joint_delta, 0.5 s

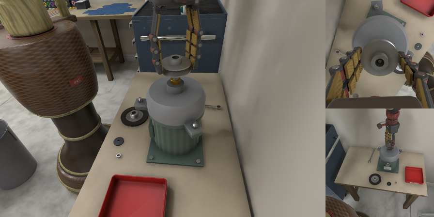R joints -1 23 30 73 0 54 37, 689 9 1003, 0 0 -100, -59 -81 0, 69. Torso joints 254. Camera 881 -316 1191, -45 60 -66, 83 55 -6

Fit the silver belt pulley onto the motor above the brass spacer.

R500512509499500478500495
